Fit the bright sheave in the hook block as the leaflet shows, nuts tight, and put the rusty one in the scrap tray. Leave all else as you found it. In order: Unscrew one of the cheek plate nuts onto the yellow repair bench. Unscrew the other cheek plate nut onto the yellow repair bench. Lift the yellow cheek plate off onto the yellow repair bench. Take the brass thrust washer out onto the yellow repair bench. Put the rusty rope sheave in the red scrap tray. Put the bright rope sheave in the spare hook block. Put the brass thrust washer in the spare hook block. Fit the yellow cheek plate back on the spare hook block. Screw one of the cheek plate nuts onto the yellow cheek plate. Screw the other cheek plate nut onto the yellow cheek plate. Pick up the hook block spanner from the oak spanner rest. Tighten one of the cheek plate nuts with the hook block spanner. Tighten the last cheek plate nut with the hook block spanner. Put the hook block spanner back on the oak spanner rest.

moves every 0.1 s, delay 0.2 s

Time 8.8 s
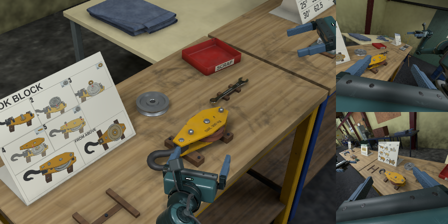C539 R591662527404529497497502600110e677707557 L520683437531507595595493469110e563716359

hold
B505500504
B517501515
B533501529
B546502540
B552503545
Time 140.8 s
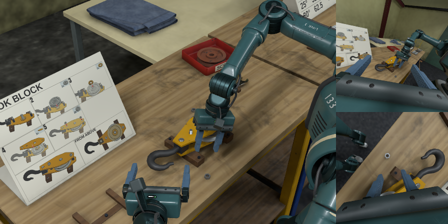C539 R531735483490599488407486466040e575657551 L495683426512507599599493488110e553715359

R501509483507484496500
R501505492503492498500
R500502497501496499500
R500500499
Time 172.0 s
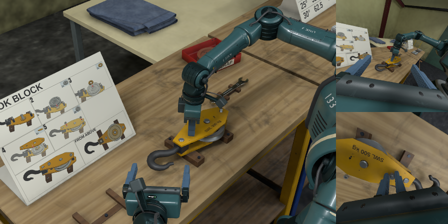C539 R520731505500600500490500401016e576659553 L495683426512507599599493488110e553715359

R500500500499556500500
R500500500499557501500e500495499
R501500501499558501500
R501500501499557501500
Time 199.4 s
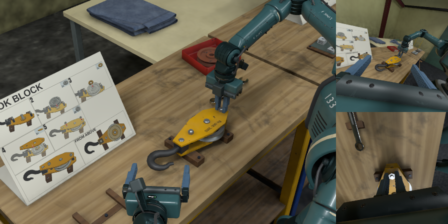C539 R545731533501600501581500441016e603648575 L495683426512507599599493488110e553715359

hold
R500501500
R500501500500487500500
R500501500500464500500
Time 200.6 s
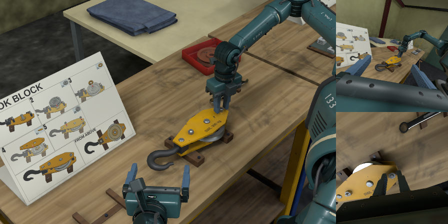C539 R545730533500600500568500573028e603651576 L495683426512507599599493488110e553715359

R500500500500443499500e500501500
R500500501500443500500
R500500500501443500500
R500500500501442500500
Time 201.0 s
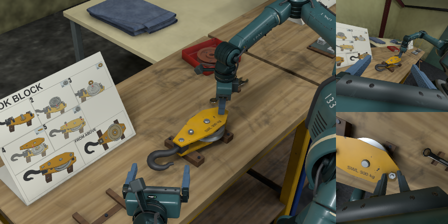C539 R545730533501600500488500599028e604652576 L495683426512507599599493488110e553715359

R500500500500442499500
R500500500500444499500e500501500
R500500500500443500500
R500500500501443500500
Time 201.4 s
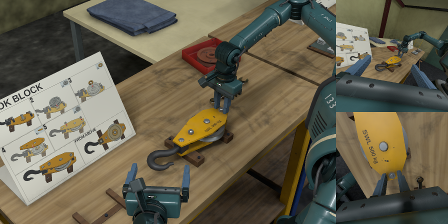C539 R545730533501600500411500545028e604654576 L495683426512507599599493488110e553715359

R500500500501443499500
R500500500500443499500e500499500
R500500500500443500500
R500500500501443500500
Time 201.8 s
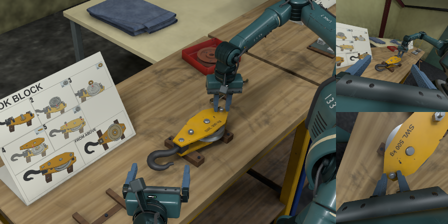C539 R545730533501600500408501460028e604655577 L495683426512507599599493488110e553715358

R500501500501443499500
R500501500500443499500
R500500500500456500472e500500500
R500499500500478500500
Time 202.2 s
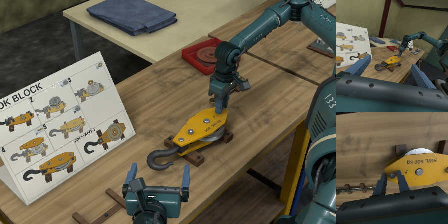C539 R545730533500600500471500404028e604657577 L495683426512507599599493488110e553715358

hold
R500500500
hold
hold
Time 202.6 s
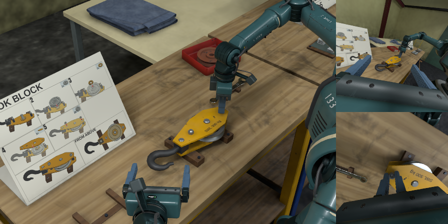C539 R545730533500600500490500400016e604656577 L495683426512507599599493488110e553715359

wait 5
R500501500
hold
hold
R500501500500524500500
R500501500500549500500
R500501500500557500500e499497499
R500501500500556501500
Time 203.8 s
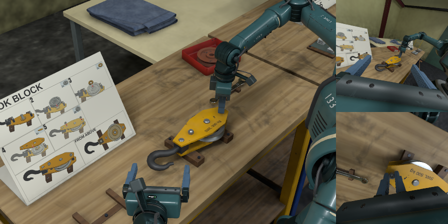C539 R545730533500600500465500406016e604656577 L495683426512507599599493488110e553715359

R500501500500557501500
R500501500499557501500e501497500
R500501501499557501500
R500501501500557501500
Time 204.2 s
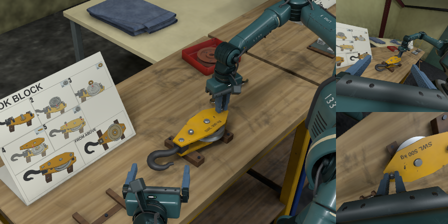C539 R545730533501600501406501466016e603655576 L495683426512507599599493488110e553715359

R501501501500557501500
R501501501500557501500e501496500
R501501501500557501500
R501501501500558501500
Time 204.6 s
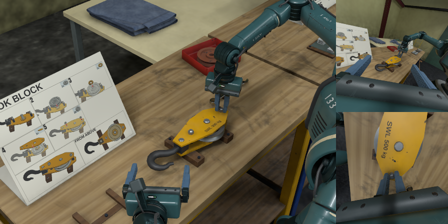C539 R545730533501600500413500550016e603654576 L495683426512507599599493488110e553715358

R501501500500557501500e501497500
R501501500499557501500
R501501500499557501500
R501500500499557500500e500495499
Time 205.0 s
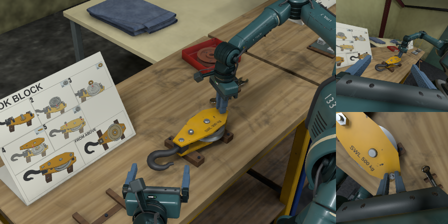C539 R545731533500600501483500599016e603653576 L495683426512507599599493488110e553716359

R501500500499557500500
R501500500499557500500
R501500500499557500500
R501500499499557501500e499495498
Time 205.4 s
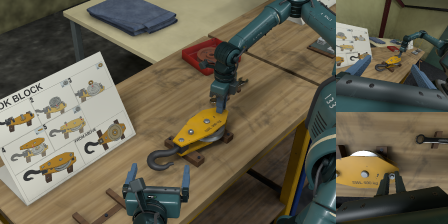C539 R545731533500600501565499576016e603651576 L495683426512507599599493488110e553715359

R501500499499557501500
R500500499499557501500
R500500499499557501500
R500500499499553501500e499495498
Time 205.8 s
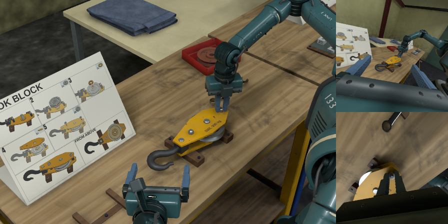C539 R545731533501600501600499500016e603650575 L495683426512507599599493488110e553715359

R500500499499533501500
R500500499500511501500
R500500500500502500500
hold
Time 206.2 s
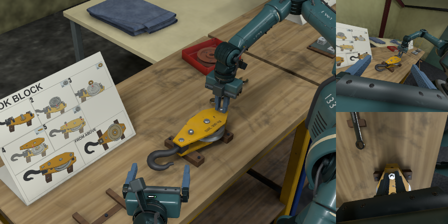C539 R545731533501600501581500442016e602648574 L495683426512507599599493488110e553715359

hold
R500500499500499500512
hold
R500500500500500500500
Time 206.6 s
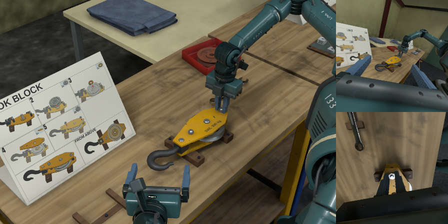C539 R545731533501600501581500441017e602648574 L495683426512507599599493488110e553715359

hold
R500500501500496500500
R500500500500477500500
R500500500500456500500
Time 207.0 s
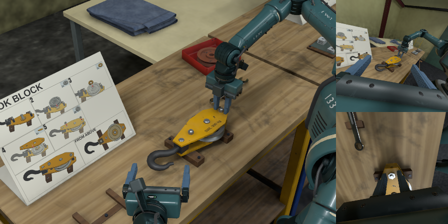C539 R545731533501600500582500443028e603648575 L495683426512507599599493488110e553715359

R500500500501447500500
R500500500501445500500
R500500500501445499500e499502500
R500500500500446499500
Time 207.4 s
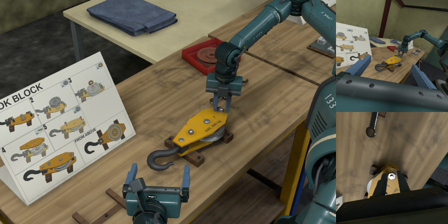C539 R545731533500600501599500514028e603651576 L495683426512507599599493488110e553715359

R500500500500445500500
R500501500500445500500e501502501
R500500500501445500500
R499499500501446500500
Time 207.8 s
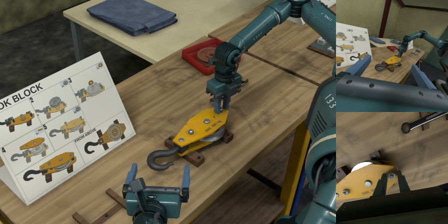C539 R545731533500600500564500577028e603652576 L495683426512507599599493488110e553715359

R500500500500445499500
R500501500500445499500e499503500
R500501500501446500500
R500500500501445500500
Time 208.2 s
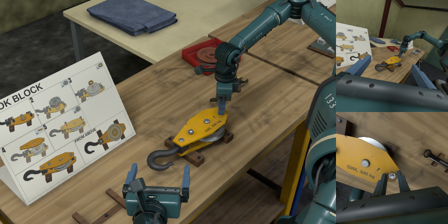C539 R545731533501600500486500599028e603653576 L495683426512507599599493488110e553715359

R500500500500445499500e501502501
R500500500500446499500
R500500500500445500500
R500500500500445500500e500501500
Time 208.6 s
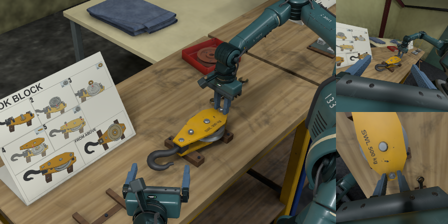C539 R545731533501600500417500556028e603654576 L495683426512507599599493488110e553715359

R500500500501445500500
R500500500501449500500
R501500500500469499500
R500500500500490499500
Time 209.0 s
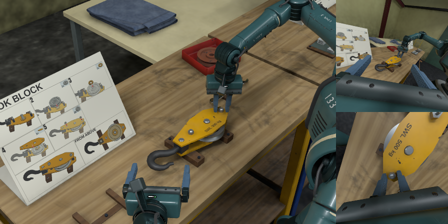C539 R545731533500600501403500476028e604655577 L495683426512507599599493488110e553715359

hold
R500500500500500500472
hold
hold
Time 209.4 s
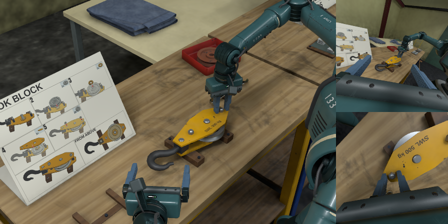C539 R545731533501600500409501459023e604656577 L495683426512507599599493488110e553715359

hold
hold
hold
R500500500500525500500
R500500500500549500500e499496499
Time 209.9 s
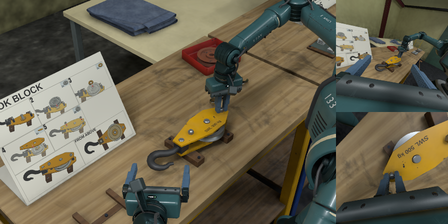C539 R545731533500600500409500459016e604656577 L495683426512507599599493488110e553715359

R500500500500557501500
R501500500500558501500
R501500500499558501500e500496499
R501500500499558501500
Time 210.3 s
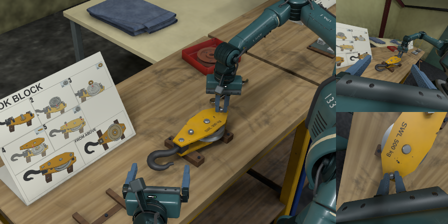C539 R545731533501600501404501527016e603655576 L495683426512507599599493488110e553715359

R501500500500558501500
R501500500500559501500
R501500500499558501500e500496499
R501500500499558501500
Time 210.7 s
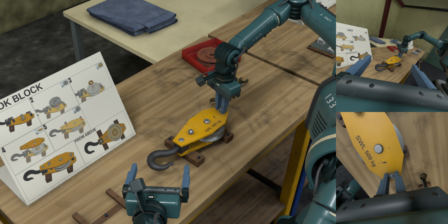C539 R545731533501600501461500592016e603654576 L495683426512507599599493488110e553715359

R501500500499558500500
R501500500499558500500
R501500500499558501500e499495498
R501500500499558501500
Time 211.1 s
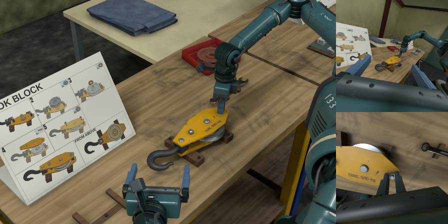C539 R545731533501600501556499583016e603652576 L495683426512507599599493488110e553715359

R501500500499559501500
R500500500499558501500
R500500500499558501500e500496499
R500500500499554501500
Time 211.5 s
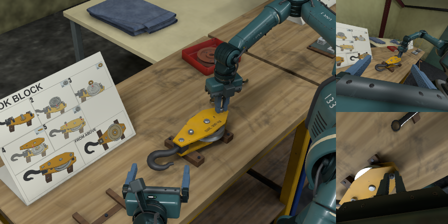C539 R545731533501600501598499520016e603651575 L495683426512507599599493488110e553715359

R500500500499534501500
R500500500500513501500
hold
hold
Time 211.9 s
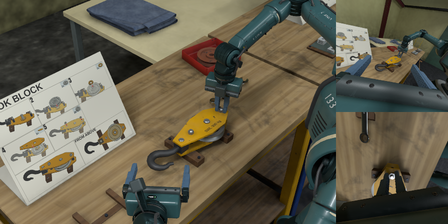C539 R545731533501600500591500459016e603650575 L495683426512507599599493488110e553715359

R500500500500501500516
hold
hold
hold
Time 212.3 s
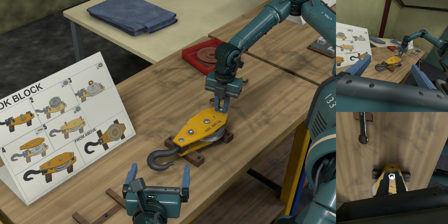C539 R545731533501600500591499459026e603650575 L495683426512507599599493488110e553715359

R500499500
R500495500
R500490500
R501485502501501499500
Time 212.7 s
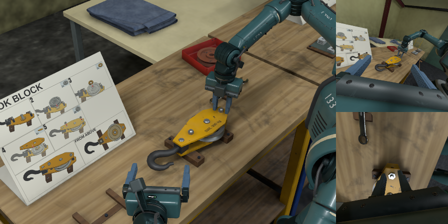C539 R545730533501600500591500458032e603649575 L495683426512507599599493488110e553715359

R502483508502502498504
R506491522506504495500
R510503536511507490500e498494497
R513511546515509488500e493497495
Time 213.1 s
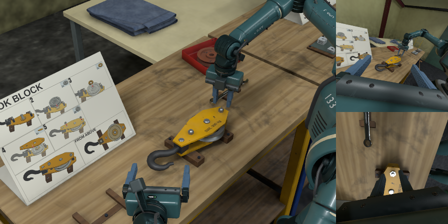C539 R546725538504600505589498455036e605647575 L495683426512507599599493488110e553715359

R515515551517509487500e490502495
R516517554518509487500e491511498
R515517554519509487500e493522502
R515515551519509488500e493525502
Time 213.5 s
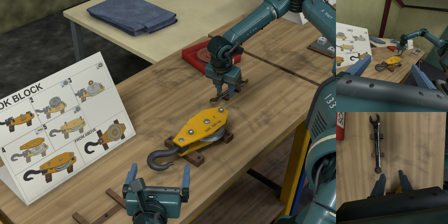C539 R552731560525593527582495442036e601648574 L495683426512507599599493488110e553715359

R514514547518508490500
R510510534513505493500
R505505521508503496500
R502503510505501498500
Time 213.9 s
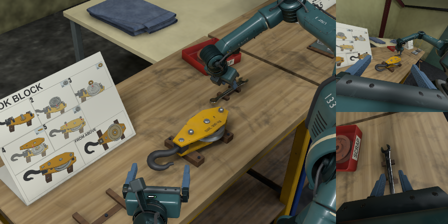C539 R558736579542579544574498432036e598656574 L495683426512507599599493488110e553715359

R501501504
hold
hold
hold
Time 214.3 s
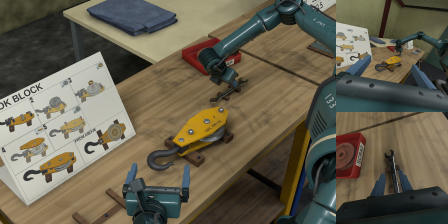C539 R558737582544576547573500432036e598657573 L495683426512507599599493488110e553715359

R501506502e501508502
R503513503e503515504
R505517504
R505517504
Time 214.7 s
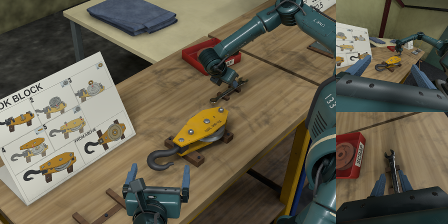C539 R559740583544577547573500432036e598660574 L495683426512507599599493488110e553715359

R503513503
R501508502
R500503500
hold
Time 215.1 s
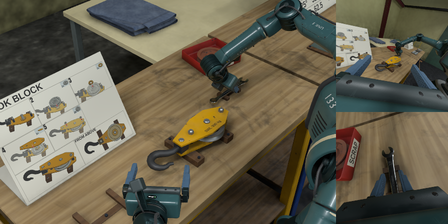C539 R560746584544577547573500432036e598663575 L495683426512507599599493488110e553715359

hold
R500500500500500500464
hold
hold
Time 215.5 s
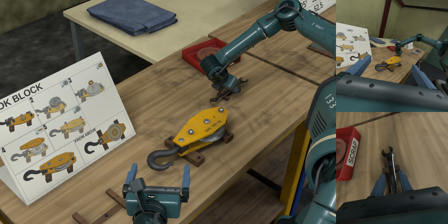C539 R560746584544577547573500432032e598663575 L495683426512507599599493488110e553715359

hold
hold
hold
hold
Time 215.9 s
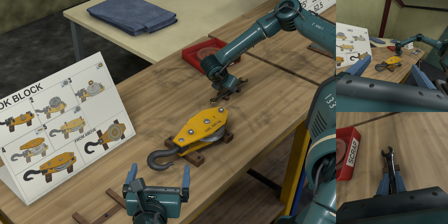C539 R560746584544577547573500432017e598663575 L495683426512507599599493488110e553715359

hold
R500494500
R500488500500499500500
R498483500500495500500
R496482499500490500500
R494486498500483499500
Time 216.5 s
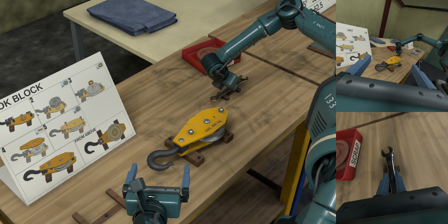C539 R560741584542577549575500434017e600661575 L495683426512507599599493488110e553715359

R492491497500476499500e511498506
R491494497499473500500
R491495497499472500500e518500509
R490494496499471500500e519502509
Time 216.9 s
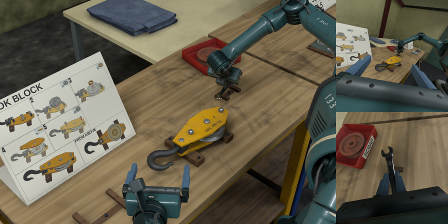C539 R557737583524577559593500463017e605658578 L495683426512507599599493488110e553715359

R490494496499472500500
R490494496499472500500
R491494494499472499500e522500508
R491494494500472499500e524504508
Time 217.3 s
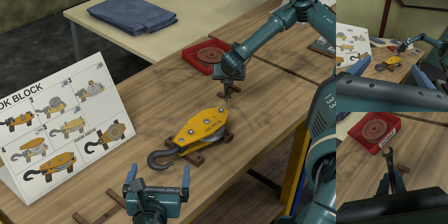C539 R552734581496578562600500506017e613658581 L495683426513507599599493488110e553715359

R490495494500472500500
R490494493499472500500
R491493493499472499500
R492494493499472499500
